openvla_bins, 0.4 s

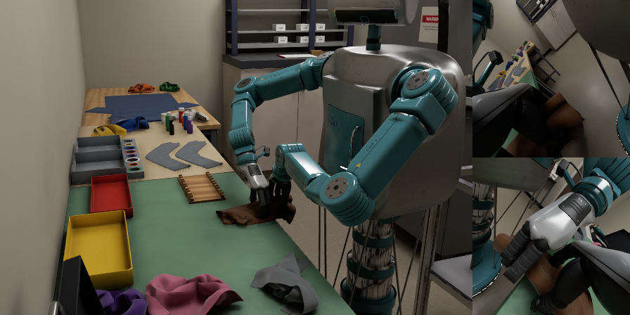R 68 155 1393, 1 96 29, 32 27 -91, 75, tips 15 2 124, 21 91 125, 4 91 125. L 132 148 1414, 0 95 31, 29 29 -91, 37, tips 15 -21 125, 21 -72 125, 4 -74 126. Base. Camera 589, 0 -95 -31

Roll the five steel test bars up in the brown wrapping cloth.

128 128 128 128 128 128 198 128 128 128 128 128 128 128 128 128 128 124 127 128 128 128 1 130 116 125 127 136 126 128 133 127 128 128 128
